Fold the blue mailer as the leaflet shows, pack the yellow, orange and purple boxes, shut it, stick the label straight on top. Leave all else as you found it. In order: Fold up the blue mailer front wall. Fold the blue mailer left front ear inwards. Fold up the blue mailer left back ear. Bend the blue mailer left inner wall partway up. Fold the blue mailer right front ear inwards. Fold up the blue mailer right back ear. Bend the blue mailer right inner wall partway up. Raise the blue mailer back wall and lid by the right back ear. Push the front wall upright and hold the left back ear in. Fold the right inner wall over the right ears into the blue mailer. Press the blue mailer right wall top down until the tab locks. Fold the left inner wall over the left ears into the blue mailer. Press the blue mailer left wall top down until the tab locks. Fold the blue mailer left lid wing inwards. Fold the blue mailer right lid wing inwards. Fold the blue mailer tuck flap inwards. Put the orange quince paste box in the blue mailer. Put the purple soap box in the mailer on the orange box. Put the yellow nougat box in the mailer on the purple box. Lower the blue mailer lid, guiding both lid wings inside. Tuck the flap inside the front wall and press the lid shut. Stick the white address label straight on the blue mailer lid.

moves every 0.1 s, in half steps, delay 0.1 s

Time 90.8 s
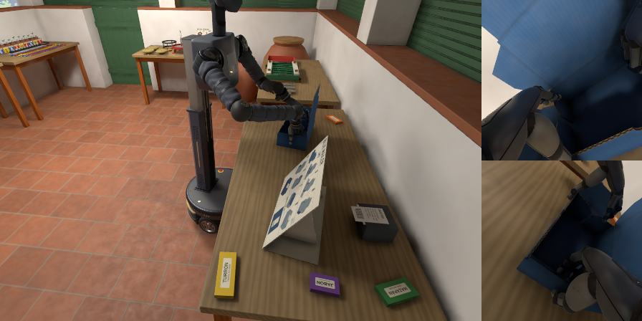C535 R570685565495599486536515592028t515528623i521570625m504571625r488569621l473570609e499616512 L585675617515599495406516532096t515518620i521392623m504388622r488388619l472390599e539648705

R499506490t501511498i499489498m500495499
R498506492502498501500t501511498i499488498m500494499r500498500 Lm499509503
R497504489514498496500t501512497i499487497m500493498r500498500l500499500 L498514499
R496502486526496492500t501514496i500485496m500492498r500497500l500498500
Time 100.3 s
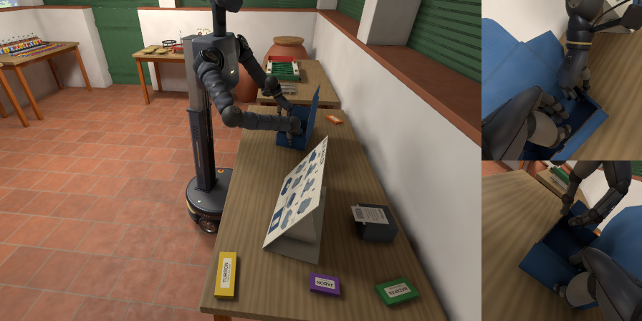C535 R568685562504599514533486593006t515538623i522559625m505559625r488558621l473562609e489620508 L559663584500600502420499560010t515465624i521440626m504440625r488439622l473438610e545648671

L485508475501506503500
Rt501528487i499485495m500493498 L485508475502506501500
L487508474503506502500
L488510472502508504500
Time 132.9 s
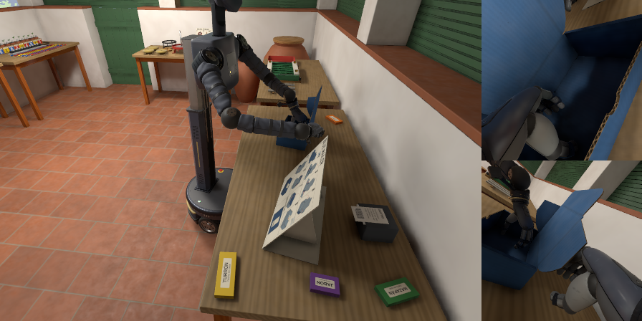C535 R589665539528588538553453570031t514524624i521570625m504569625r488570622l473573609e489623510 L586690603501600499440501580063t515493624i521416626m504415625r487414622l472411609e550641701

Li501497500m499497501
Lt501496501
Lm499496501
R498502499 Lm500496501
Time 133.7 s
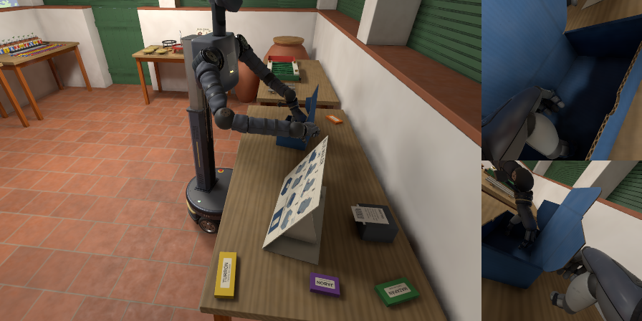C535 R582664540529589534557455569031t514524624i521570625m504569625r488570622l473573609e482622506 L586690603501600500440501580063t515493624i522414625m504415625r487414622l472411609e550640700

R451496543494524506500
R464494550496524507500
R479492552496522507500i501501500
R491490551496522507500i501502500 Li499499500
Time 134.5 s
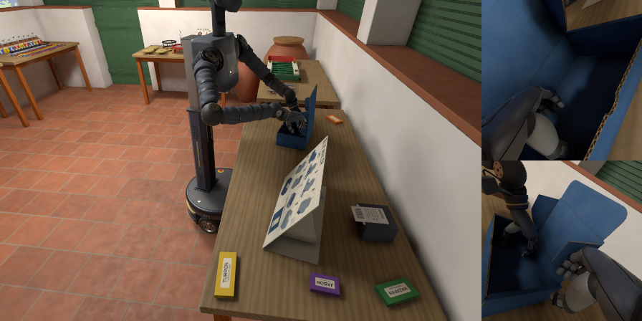C535 R572660558530594517582466546030t514524624i521570625m503568625r488570622l473573609e470613499 L586690603501600500440501580063t514493624i521414625m503415625r487414622l472411609e550641701

R544486532494518506500i500499500m501503500 Lm500494501
R534494517496508502500m501503501 Li500500501m500494502
R510500494m501503501 Li500501500
R480502474m500503501 Lm500495502
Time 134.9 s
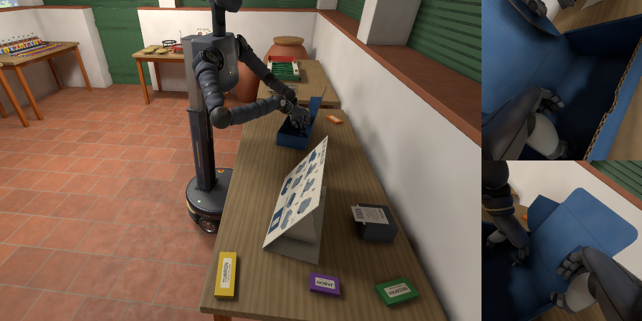C535 R579657564529595513587469538031t514524624i521570625m504569625r488570622l473573609e478620504 L586690603501600499440501580063t515492624i521413626m504414625r487414622l472411609e550641701

R468504460 Lt502495501
R470506452 Li500501500m500495502
R482506448
R497506445m500499499
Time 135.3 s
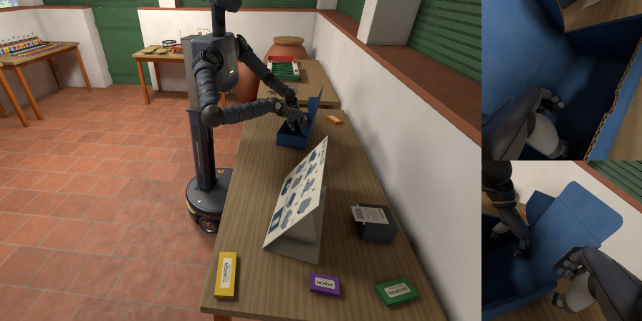C535 R572657555529595512587469538032t514524624i521569625m504572626r488570622l473573609e470616500 L586690603501600500440501580063t515492625i521414625m504415626r487414622l472411609e550641701

R507504456
Lm500494501
Lt502495500
hold
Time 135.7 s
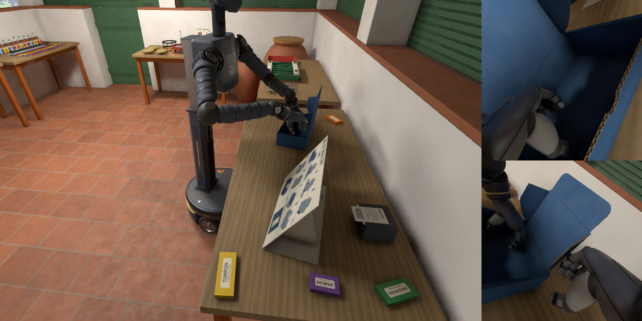C535 R572658548529595512587469538031t514524624i521569625m504570625r488570622l473573609e466612498 L586690603501600500440501580062t515492625i521415625m504415625r487414622l472411609e550641701

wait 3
R504504498
hold
hold
R506498497502502501500t501499500i500502500m500501500r500501500l500501500 Lt501495500
R514466485504506500500t501491500i500510500m500509500r500509500l500508500
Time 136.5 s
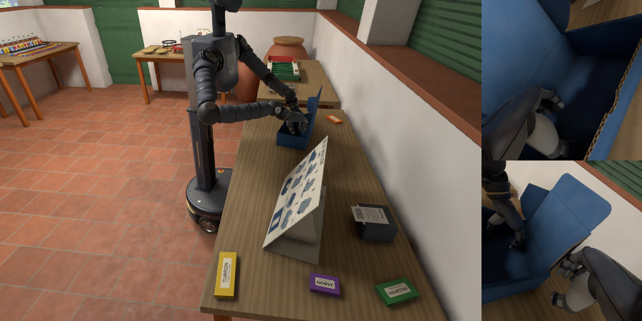C535 R572658549529595512587469538031t514524624i521569625m504570625r488570622l473573609e466612498 L586690603501600500440501580062t515492625i521415625m504414625r487414622l472411609e550641701

R522430474507510500500t500491500
R528414472509512501500l500506500 Li500499500
R533414480510514499500
R537414489510516499500e526480499
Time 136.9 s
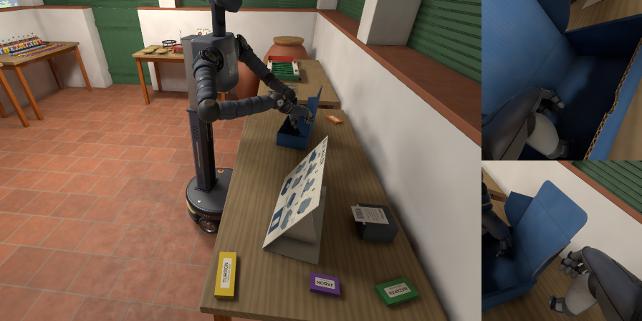C535 R575644544530594515589467531049t515515624i521579625m504579625r488579622l473581609e467608496 L586690603501600500440501580062t515492624i521415625m504414625r487414622l472411609e550641701

R541416501509516501500e538480502
R545422517508518502500
R549430535508520502500
R550442553506520501500
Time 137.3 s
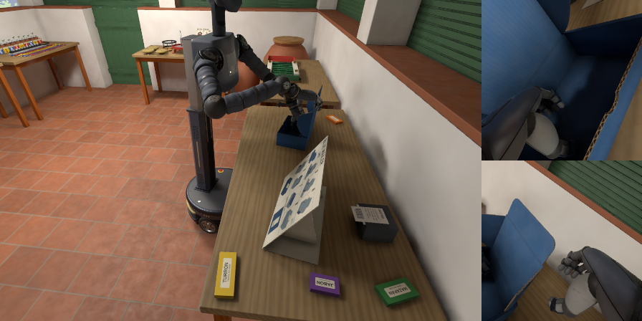C535 R583625545532593517592465516050t515514624i521579625m504579625r488579622l473581609e476604497 L586690603501600500440501580063t515492624i521414625m504414625r487414622l472411609e550641701

R551456567502520504500
R550476578500520504500 Lt501495499
R546492585495520504500
R536510586490522506500
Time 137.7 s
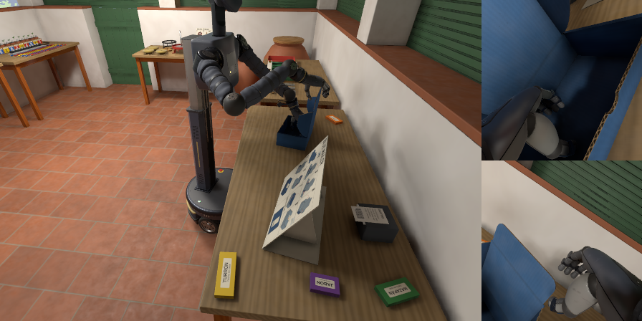C535 R594615559532593515594467501050t515514624i521579625m504579625r488579622l473581609e495605505 L586690603501600500440501580063t515492624i521414625m504414625r487414622l472411609e550641701

R527524581486522508500e583496565 Lt501496500
R514532555484518507500
R504530525485514505500 Lt501497501
R500520507491508504500 Lt501498501
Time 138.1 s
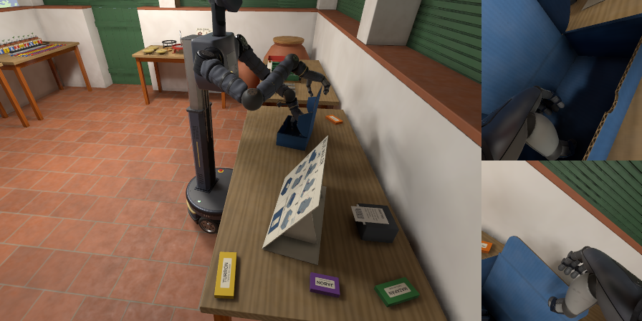C535 R599618576529596501595471489050t515514624i521579625m504579625r488579622l473581609e512605518 L586690603501600499440502580061t515490623i521414625m504414625r487414622l472411609e550641701

hold
Lt500498501m499494501
Lt500499501
R500504500
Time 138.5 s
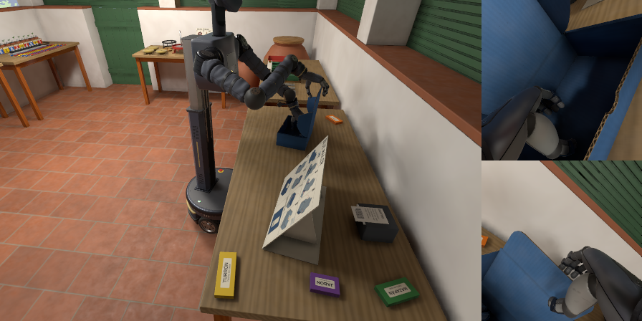C535 R598621577528596496595472487050t515514624i521579625m504579625r488579622l473581609e515605520 L586690603501600500440501580061t515490624i521414625m504414625r487414622l472411609e550641701

R482504508
R460502516
R451500520501498503500 Lt501499500
R449502519 Lt501500500m500494501
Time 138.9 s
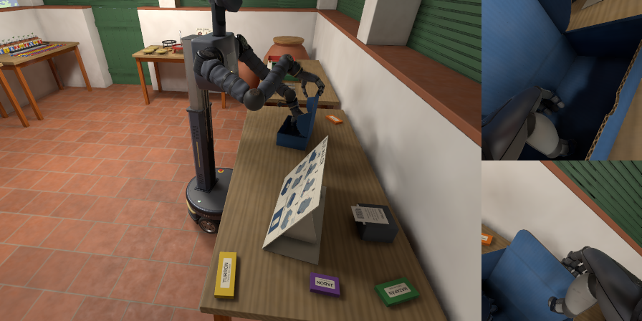C535 R592621579528596496595472487050t515514624i521580625m504579625r488579622l473581609e514606519 L586690603500600500440500580062t515491625i521414625m504414625r487414622l472411609e550640700

R451508520e494504494
R450512522e495506497 Li500500499
R450512522e496510500
R450514522i500498500e496512502 Lt501501500m500495502
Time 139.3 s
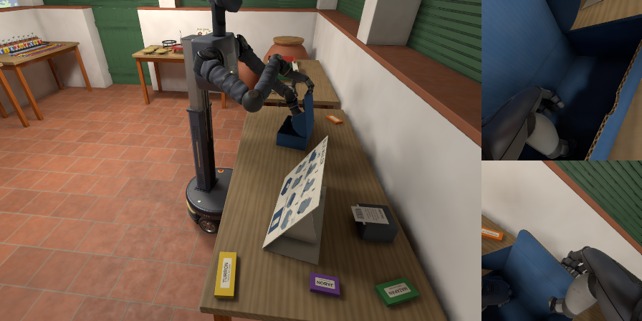C535 R580622584527596496595473487050t515514624i521581625m504579625r488579622l473581609e512607518 L586690603501600500440501580062t515491624i521414625m504414625r487414622l472411609e550641700

R451522520e495518501 Li500500501
R454530519e495520504
R462538517i499495500e493522505
R477544512i499494500e489524503 Lm501494501
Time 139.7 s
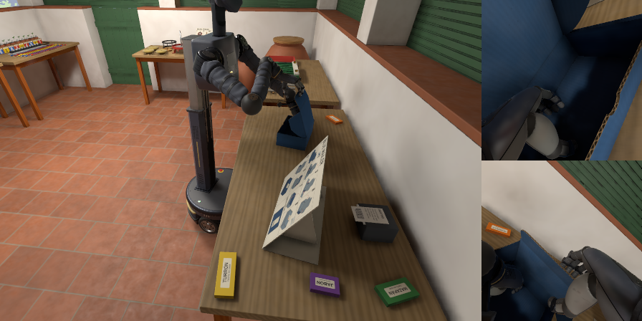C535 R569626589528596496595472487052t515514624i521583625m504580625r488579622l473581609e511611519 L586690603501600499440501580062t515492624i521414626m504415625r487414622l472411609e550641700

R496546502i500493500e487522499 Lt500501500
R517548494i500494500e485518494
R537544485i500495501m500498501e487512495
R544542480e488508493
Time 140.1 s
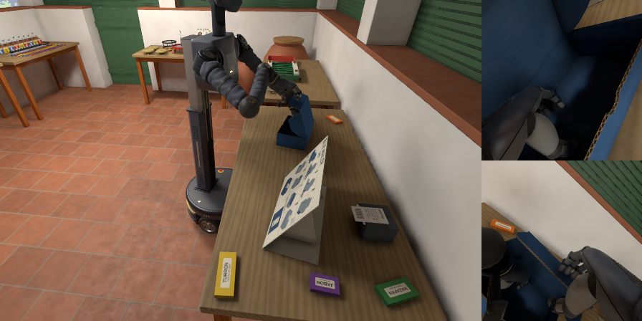C535 R569634589528596497595472488050t515514624i520578625m504580625r488579622l473581609e508615519 L586690603501600500440501580062t515491624i521414626m504414625r487414622l472411609e550641700

R551540476e491506495
R556538472i501502500m499502501e493504496 Lt500502501
R552536475i501503500r500501500e495504497 Lt500503501i500501500
R543536479i500504499m499504501e496506500 Lm500496501
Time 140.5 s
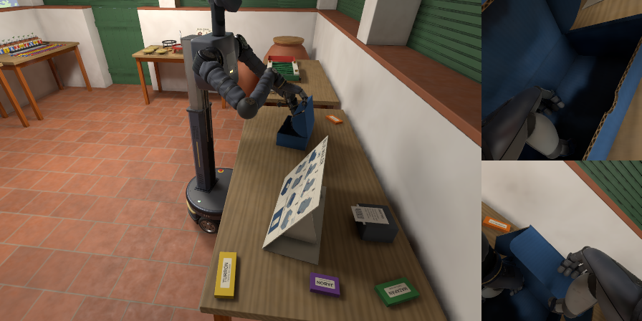C535 R578639585528596496595472488047t515514624i521576626m504577625r488579621l473581609e507615518 L586690603501600500440501580062t515490624i521414626m504413625r487414622l472411609e550641700

R529524487e497504498 Lt500504500m500497501
R512510495m500503501
R492492502i500501500
R477476507
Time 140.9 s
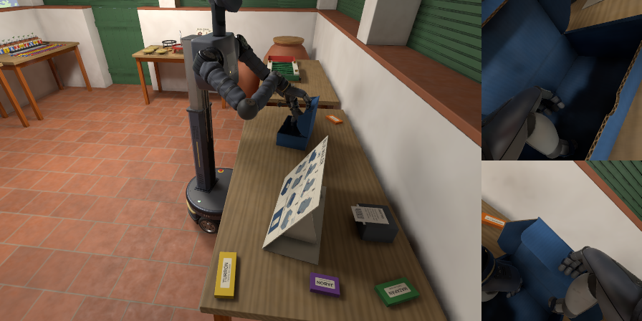C535 R581642584527596496595473488050t515514624i521579625m503579626r488580621l473581609e507616518 L586690603501600500440501580062t515491625i521415626m504414625r487414622l472411609e550641700

R479464508 Lt500503500i500499500
R487454506 Lm499496502
R499448502
R508448498m501500500e517468498 Lt500503500m499496501
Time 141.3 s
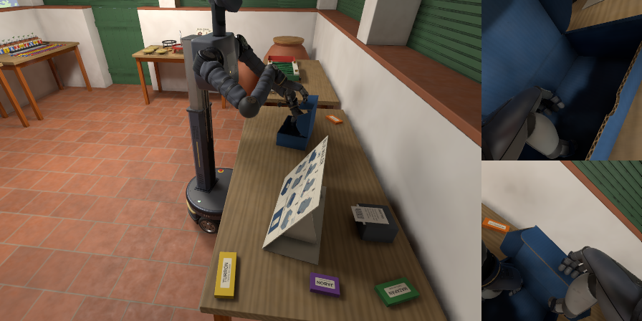C535 R576633586527596496595473487050t515514624i521579625m504581626r488580621l473581609e508614518 L586690603501600499440501580063t515492625i521415626m504414625r487414622l472411609e550641700

R509468496
Rm500499499
hold
R504502500
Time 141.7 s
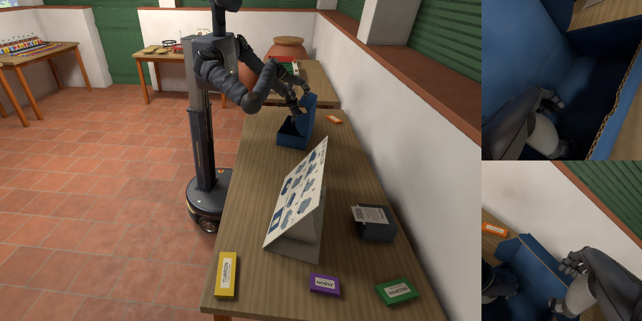C535 R577627585527596496596473487050t515514624i521579625m504580625r488580621l473581609e511609518 L586690603501600499440501580063t515492624i521414626m504415625r487414622l472411609e550641700

L499518506t500507500i500496500m500491501r500496500l500497499
L499490506
L499454506t500508500i500496500m500490501
L497420501t500501500i500499500m500498500
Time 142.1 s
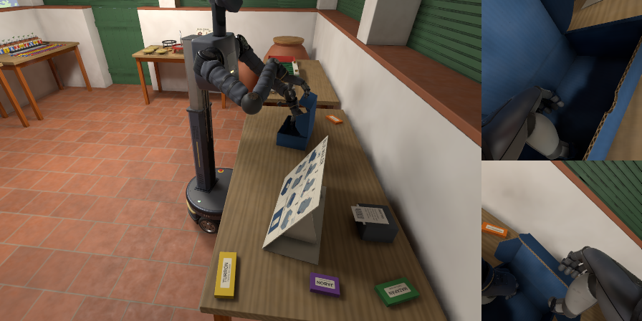C535 R577627585526596496596473487050t515514624i521579625m504580625r488580621l473581609e511609518 L586688604500600500440500580074t515498625i521411626m504407626r487410622l472409609e550640701

R497498498 L488408505500498500500t500505500i500493500m500496499r500493500l500494497
R492494486499500497500 L469416521501490498500m500498499e511478520
R487492474500498496500 L450428538500480496500
R483490465500496496500 L448436553500472496500
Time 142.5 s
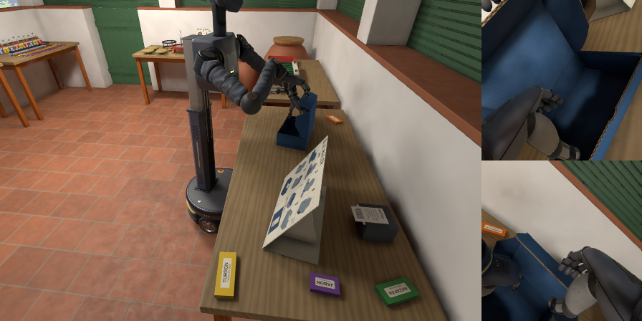C535 R577626583528596496595472488050t515514624i521579625m504580625r488580621l473581609e510609517 L581669607501600500435501576085t515503625i521404626m504403625r487404622l473406607e553636703

R482488459499496497500 L458440559500468496500
R481488457500496496500 L480448562500468496500
R482488455500496496500 L501460566500466496500
R481486454500496496500 L524474565499466497500
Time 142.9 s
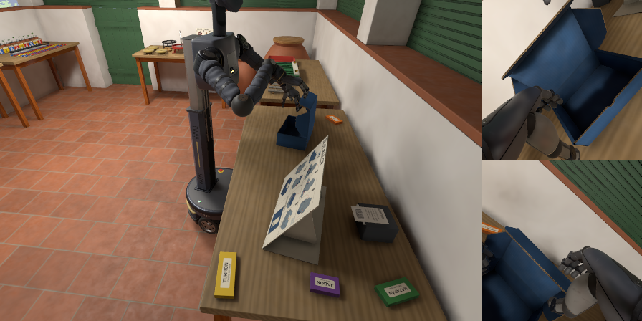C535 R573623574531595497595469491050t515514624i521579625m504580625r488580621l473581609e500608509 L574656620505600500419504559085t515504624i521404626m504403625r487403622l473406607e551634711

R481486454500496496500 L544486563499466497500
R481486454500496496500 L562498560501466498500
R482488455499496497500e442478468 L577506554500468500500e498482527
R483488458500496496500 L586514548498470499500e501484519
